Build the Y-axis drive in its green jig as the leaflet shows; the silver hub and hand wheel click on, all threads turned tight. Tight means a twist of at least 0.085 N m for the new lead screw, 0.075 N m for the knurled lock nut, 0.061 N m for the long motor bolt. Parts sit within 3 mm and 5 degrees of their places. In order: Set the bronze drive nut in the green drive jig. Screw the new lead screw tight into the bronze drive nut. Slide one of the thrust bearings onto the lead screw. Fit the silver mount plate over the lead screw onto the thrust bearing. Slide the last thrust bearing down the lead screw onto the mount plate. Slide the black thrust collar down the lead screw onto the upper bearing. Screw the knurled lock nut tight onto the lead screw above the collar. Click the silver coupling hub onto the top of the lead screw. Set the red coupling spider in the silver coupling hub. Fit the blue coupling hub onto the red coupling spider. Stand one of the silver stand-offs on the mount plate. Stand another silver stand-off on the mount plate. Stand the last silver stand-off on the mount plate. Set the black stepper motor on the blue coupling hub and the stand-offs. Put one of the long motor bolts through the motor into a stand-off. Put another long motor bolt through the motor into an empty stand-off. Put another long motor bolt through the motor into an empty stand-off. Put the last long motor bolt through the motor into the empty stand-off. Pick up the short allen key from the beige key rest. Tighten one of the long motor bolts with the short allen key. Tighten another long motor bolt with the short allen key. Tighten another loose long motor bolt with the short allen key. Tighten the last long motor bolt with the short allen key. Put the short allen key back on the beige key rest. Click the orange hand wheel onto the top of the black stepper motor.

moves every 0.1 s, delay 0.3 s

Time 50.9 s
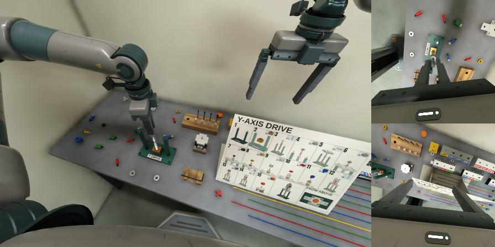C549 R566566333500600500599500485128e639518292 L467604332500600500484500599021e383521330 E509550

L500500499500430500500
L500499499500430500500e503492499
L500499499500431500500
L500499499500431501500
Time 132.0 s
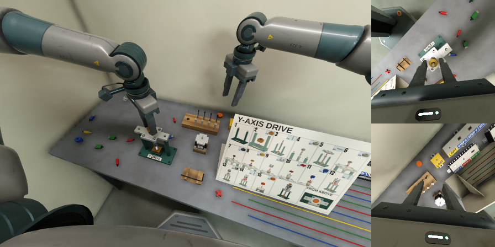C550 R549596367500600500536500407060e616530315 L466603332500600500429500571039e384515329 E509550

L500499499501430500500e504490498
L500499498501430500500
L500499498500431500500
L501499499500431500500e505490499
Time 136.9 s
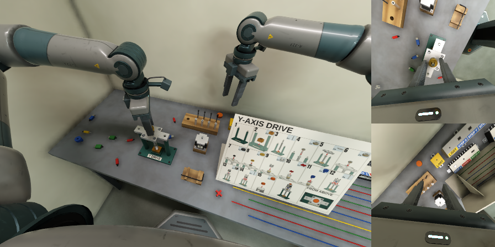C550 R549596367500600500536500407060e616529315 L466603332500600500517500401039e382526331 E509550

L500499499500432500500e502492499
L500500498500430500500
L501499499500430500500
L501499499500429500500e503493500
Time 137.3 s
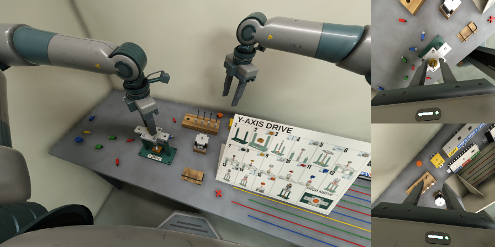C550 R549596367500600500536500407060e616530315 L466603332500600500565500424039e382526331 E509550

L500499499500429500500
L500499499500430500500
L500499498500430500500e503493499
L500499499500430500500
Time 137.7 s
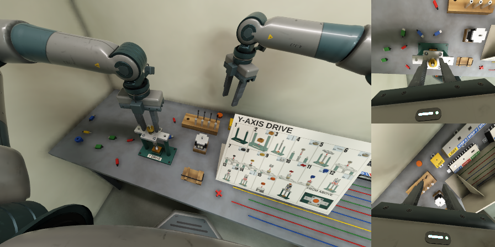C550 R549596367500600500536500407060e616530315 L466603332500600500600500498039e383523330 E509550

L501499499500429500500
L500499499500429500500e502493499
L500499499500430500500
L500499499500430500500
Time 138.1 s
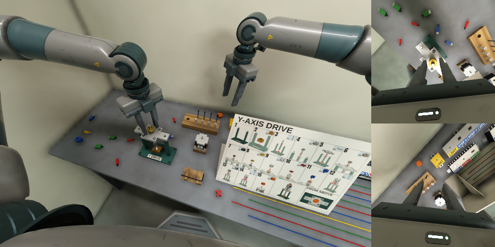C550 R549596367500600500536500407060e616530315 L466603332500600500576500565039e383520330 E509550

L501500498500430500500e505493500
L501499499500437501500
L501499499501458501500
L500499499501479500461
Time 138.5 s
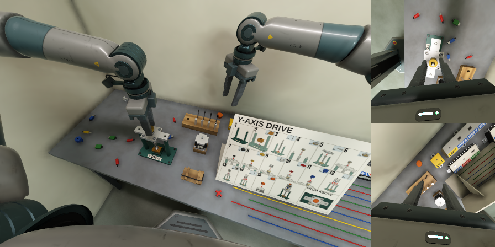C550 R549596367500600500536500407060e616530315 L466603332500600500491500600039e383518329 E509550

hold
hold
L500499499500500500500
hold
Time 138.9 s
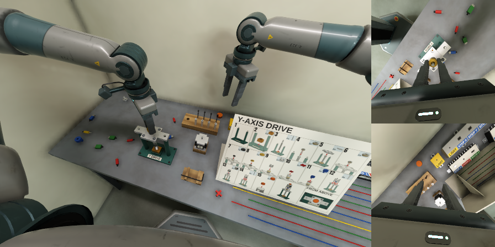C550 R549596367500600500536500407060e616530315 L466603332500600500446500584026e384516329 E509550

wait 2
L500499498500524500500
L500499498500548500500e501506502
L501499499500566500500
L501499499500571500500e500507502
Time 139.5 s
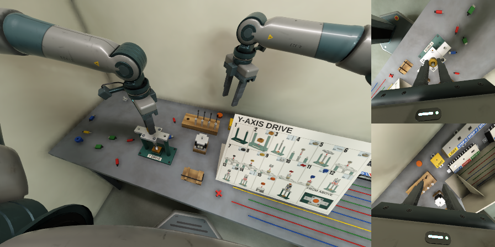C550 R549596367500600500536500407060e616530315 L466603332500600500446500584026e384516329 E509550

L500499499500572500500
L500499499500572500500e500508502
L500499499500572500500
L500499499500572500500e500507502
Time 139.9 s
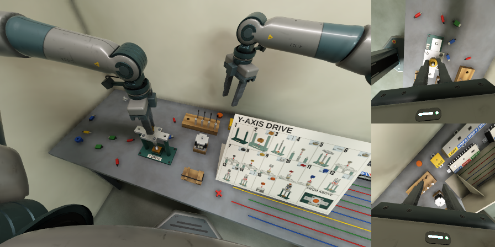C550 R549596367500600500536500407060e616530315 L466603332500600500498500600026e384518329 E509550

L500499499500572500500
L500499499500572500500e499507501
L501499499500573500500
L501499499500570500500e501507502
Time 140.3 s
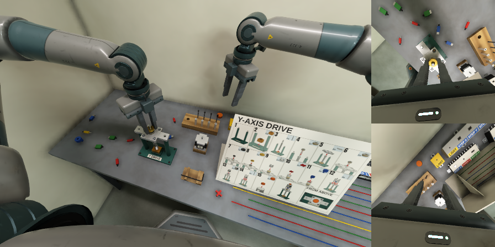C550 R549596367500600500536500407060e616530315 L466604332500600500581500558026e383521330 E509550

L501499499500559500500
L501499499500543500500
L501499499500525500500
hold
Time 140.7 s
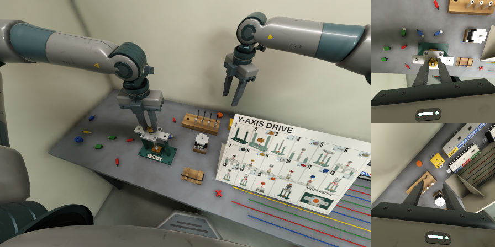C550 R549596367500600500536500407060e616530315 L466603332500600500598500478027e382523330 E509550

hold
hold
hold
L500499498500501500513
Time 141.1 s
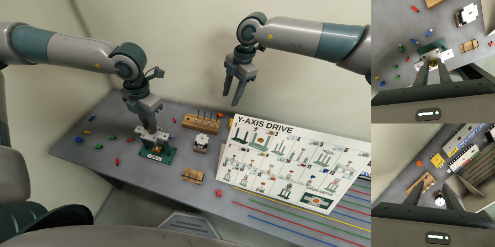C550 R549596367500600500536500407060e616530315 L466603332500600500583500445027e382525330 E509550

hold
hold
hold
L500495499
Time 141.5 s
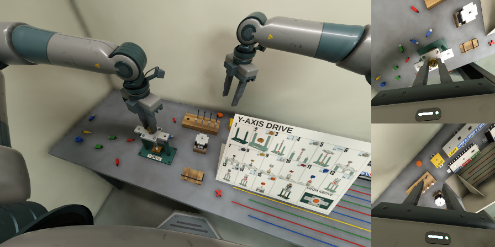C550 R549596367500600500536500407060e616530315 L466603332500600500582500443027e382525330 E509550

L501488499
L499477501
L497467504e498483493
L489467515501498501507e491484489
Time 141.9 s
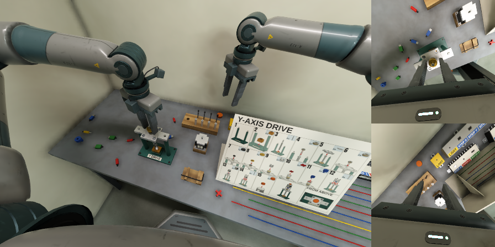C550 R549596367500600500536500407060e616530315 L466603332500600500582500443039e382524330 E509550

L480476529501494500500e484493486
L470487543502491500500e480503485
L462495553502489500500e477510485
L458499559502488501500e481511488
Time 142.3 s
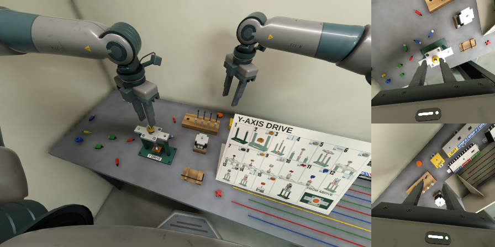C550 R549596367500600500536500407060e616530315 L464593336500600501583500444047e381520328 E509550

L457502561503488501500e485513491
L457505561503488501500e489512494
L457511561503488500500e493512497
L458517560504488500500
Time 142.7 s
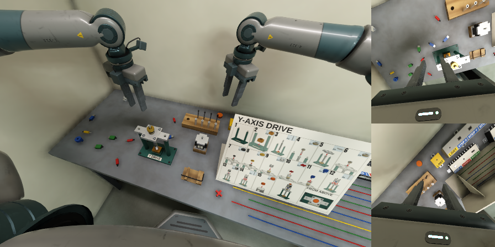C550 R549596367500600500536500407060e616530315 L452591354500600502589501455046e373521322 E509550

L459525558504488500500
L460531556504488500500
L461535555504488501500
L462536555504488501500
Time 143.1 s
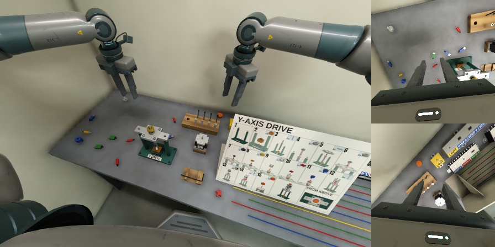C550 R549596367500600500536500407060e616530315 L437595375500600504595501468046e369526320 E509550

L463537554504488500500
L464537554504488500500
L464538554504488500500e521521520
L464537554504488500500e526521523
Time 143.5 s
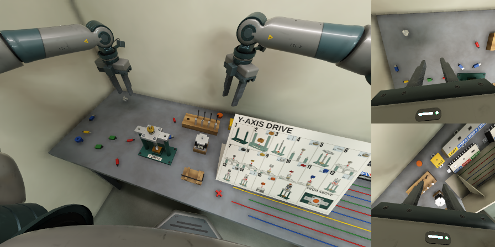C550 R549596367500600500536500407060e616530315 L423607395499600507598502482046e370532322 E509550

L464537554504488500500e531524525
L466537550504488500500e534527525
L470538544504489500500
L479535532504491500500
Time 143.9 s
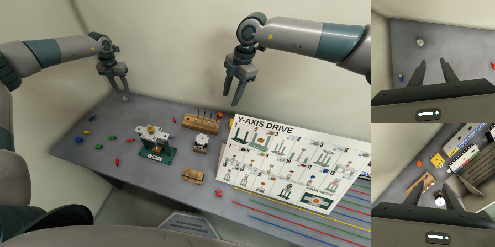C550 R549596367500600500536500407060e616530315 L412619411499600509600501495046e376539328 E509550

L489529519503493500500
L496520508
L501510502502498500500
hold
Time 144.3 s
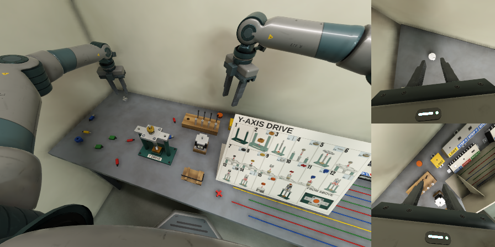C550 R549596367500600500536500407060e616529314 L400633428499599512600500509046e387548335 E509550

L501500499
hold
hold
hold
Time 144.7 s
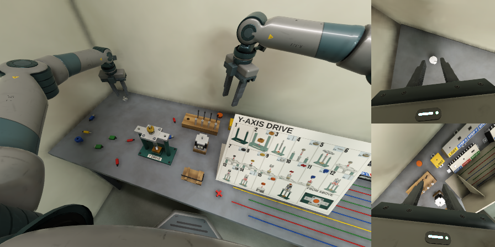C550 R549596367500600500536500407060e616529315 L400637429498599514599500512046e389552337 E509550

hold
L501497498
hold
L501497498
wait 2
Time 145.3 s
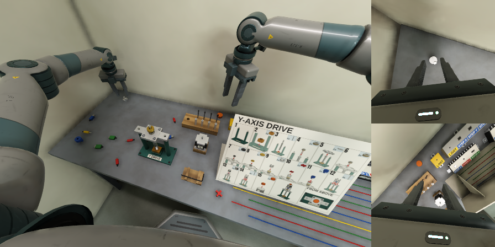C550 R549596367500600500536500407060e616529315 L400638429498599514599500512046e389552337 E509550

L501505499
L501512499
L501520499
L501523499
L501523498
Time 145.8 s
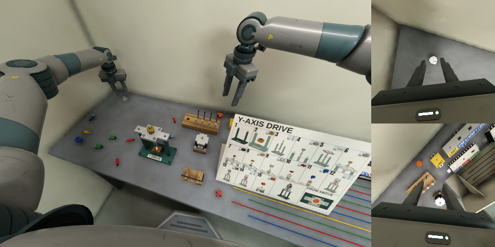C550 R549596367500600500536500407060e616529315 L400637429498599514599500512046e389552337 E509550

L501519499
L501512498
hold
hold
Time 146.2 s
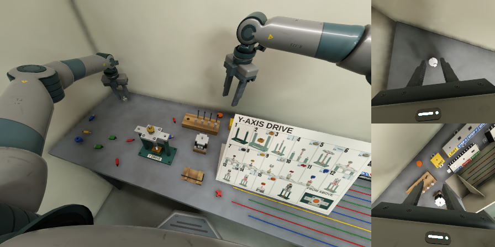C550 R549596367500600500536500407060e616529315 L400645429498599514599500512046e391556337 E509550

hold
L501498498500500500460
L501498498500500500460
L501498499500500500471
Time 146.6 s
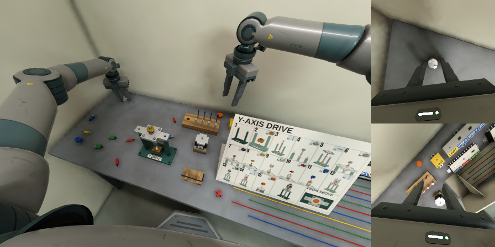C550 R549596367500600500536500407060e616529315 L400649429498599514599500512046e392558338 E509550

hold
hold
hold
L501491497
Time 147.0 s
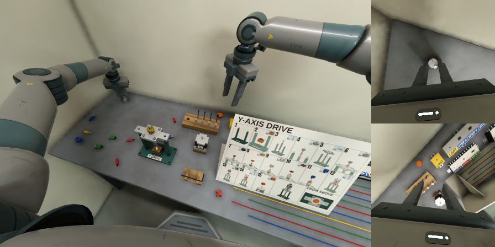C550 R549596367500600500536500407060e616529315 L400649429498599514599500512029e392559338 E509550

L503482495500499500500
L508471487500498500500
L517464475500496500500
L526463461499493500500
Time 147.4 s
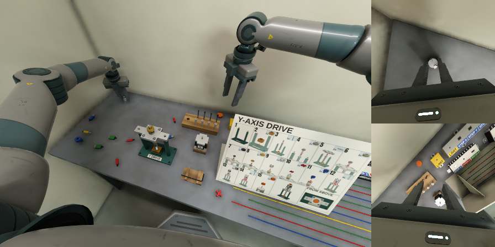C550 R549596367500600500536500407060e616529315 L400648429498599514599500512029e392558338 E509550

L534464451499492500500
L538465444499491500500e474472482
L540466442499490500500
L540467441499490499500
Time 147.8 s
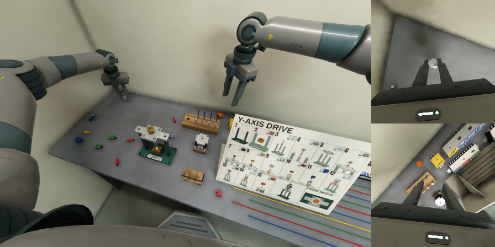C550 R549596367500600500536500407060e616529315 L406637421497599514598500518029e383550333 E509550

L540468441498490499500
L540467442498490499500
L540467442499490500500
L540467442499490500500e500481497
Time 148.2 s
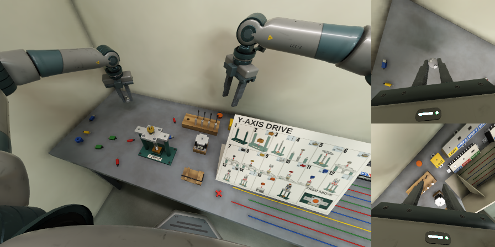C550 R549597367500600500536500407060e616530315 L419626402496599514596500529029e373541326 E509550

L540467442499490500500
L540467442499490500500
L540467442499490500500
L540467442499490500500
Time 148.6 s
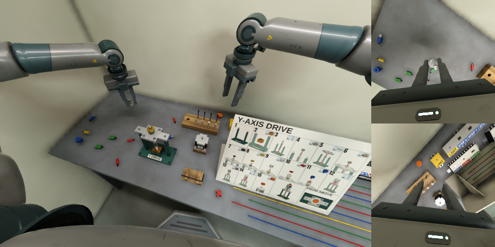C550 R549597367500600500536500407060e616530315 L431616385495599513592500539029e369535322 E509550

L540466442499490500500e518476510
L540467442499490500500e523472512
L540467442499490500500
L539468443499490500500
